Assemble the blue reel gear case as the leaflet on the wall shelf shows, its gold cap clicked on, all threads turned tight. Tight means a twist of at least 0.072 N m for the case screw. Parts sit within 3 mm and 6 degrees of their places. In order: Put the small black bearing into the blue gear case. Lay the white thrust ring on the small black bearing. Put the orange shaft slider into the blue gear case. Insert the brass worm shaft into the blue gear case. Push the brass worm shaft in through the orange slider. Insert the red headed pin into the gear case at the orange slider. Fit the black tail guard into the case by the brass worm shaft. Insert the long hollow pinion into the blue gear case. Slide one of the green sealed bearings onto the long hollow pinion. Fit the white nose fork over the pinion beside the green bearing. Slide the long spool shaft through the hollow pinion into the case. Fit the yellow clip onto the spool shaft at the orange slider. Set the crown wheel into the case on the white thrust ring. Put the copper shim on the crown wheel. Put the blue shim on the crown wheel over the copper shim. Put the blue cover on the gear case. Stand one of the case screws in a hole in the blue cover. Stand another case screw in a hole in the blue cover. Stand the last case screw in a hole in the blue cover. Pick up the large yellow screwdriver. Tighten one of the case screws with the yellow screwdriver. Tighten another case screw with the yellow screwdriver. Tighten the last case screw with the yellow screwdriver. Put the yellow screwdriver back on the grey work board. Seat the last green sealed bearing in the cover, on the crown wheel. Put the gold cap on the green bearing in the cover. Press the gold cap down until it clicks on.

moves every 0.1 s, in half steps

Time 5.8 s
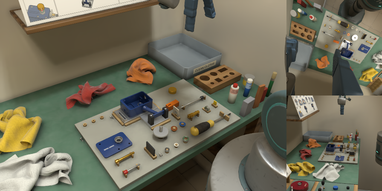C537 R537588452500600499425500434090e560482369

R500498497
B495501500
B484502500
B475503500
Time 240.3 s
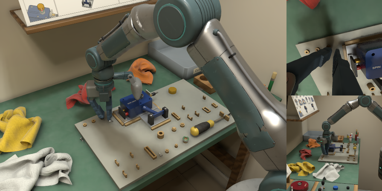C537 R465667434500600500600500508009e520548378

R502500498
R502500498
R502500498
hold
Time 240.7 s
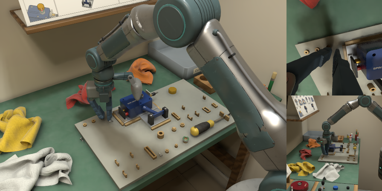C537 R465668434500600500600500508009e520548378

R500500498
R500500500500502500500
hold
R502502498
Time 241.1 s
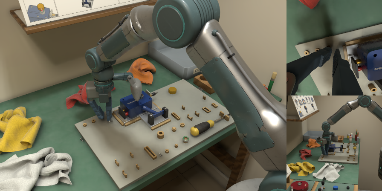C537 R465668434500600500600500507009e520549379

R502498498
hold
hold
hold
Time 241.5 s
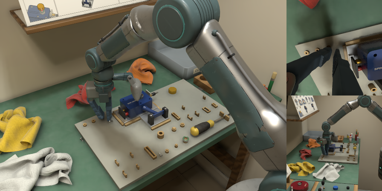C537 R465668434500600500600500507009e520549379

hold
hold
R502498498
R502498496
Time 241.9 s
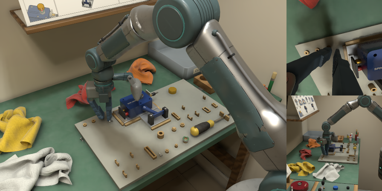C537 R465668434500600500600500507009e520548379

R505498492
R507498488
R507500486
R507500486
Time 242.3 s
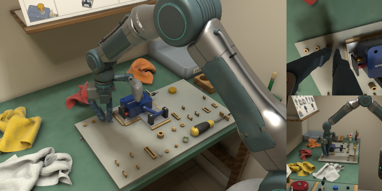C537 R465668432500600500600500507009e520547378

R509500487
R511498487
R509498491
R506496494
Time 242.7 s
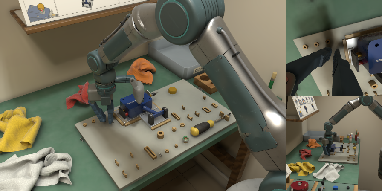C537 R467668430500600500600500507009e521546376

R504492498
R502486500
R502480500
R502478498
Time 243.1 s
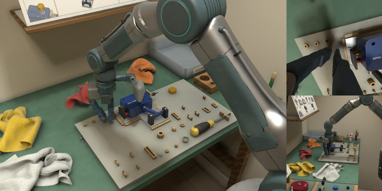C537 R467666429500600500600500507009e522544376

R502484498
hold
R500496500
hold
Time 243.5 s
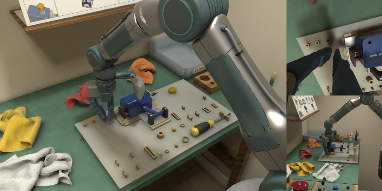C537 R467664429500600500600500507009e522544375

hold
hold
R502496496500510500500
R500496494500522500500
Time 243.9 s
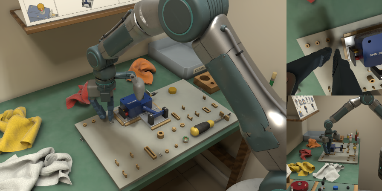C537 R467664429500600500600500502009e522544375

R500494492500542500500
R500494490500558500500
R501494488500568500500
R499494486500572500500
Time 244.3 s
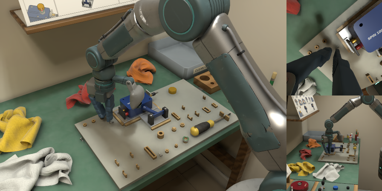C537 R467663427500600500592500460009e523543374

R500494487500570500500
R499494489500566500500
R500494490500550500500
R501496492500532500500
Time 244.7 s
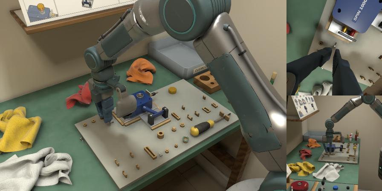C537 R466662425501600500568500426009e523542372

R501496496499516501500
hold
R502498501500500500500
hold
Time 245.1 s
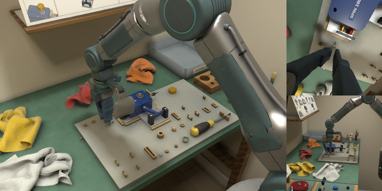C537 R466662425500600500564499423009e523542372

R501498498
hold
hold
R502500501500504500500
R500504506500508500500
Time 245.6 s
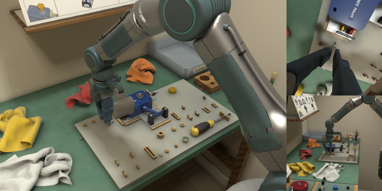C537 R466663425501600500563499422009e522542373

R500508513500514500500
R499512514500518500500
R500514510500516500500
R499514504502510501500
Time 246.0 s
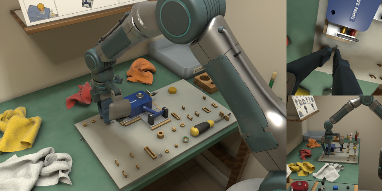C537 R466666428501600499555499416009e521544375

R501508503
R502504501
hold
R501500498
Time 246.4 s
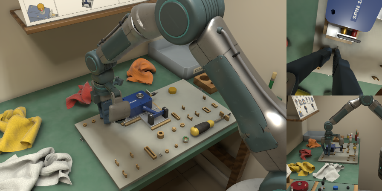C537 R466667428500600500553500415009e521545375

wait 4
R501498498
R501500498
hold
R503500499
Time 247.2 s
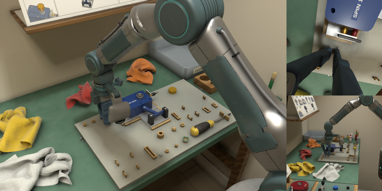C537 R466668428500600500553500415009e521545375

R503500499
hold
hold
hold
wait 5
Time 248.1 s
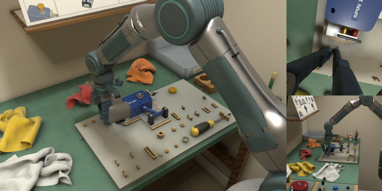C537 R466668428500600500553500415009e521545375

R501500498
R498500496
R496502495
R494502494
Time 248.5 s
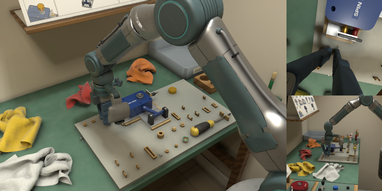C537 R465668428500600500553500415009e520546375

R493502493
R493502493
R494504494
R496502495
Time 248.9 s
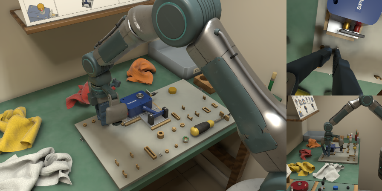C537 R463668427501600500553500415009e519546375

R496502495
R496500495
R494496494
R494486494
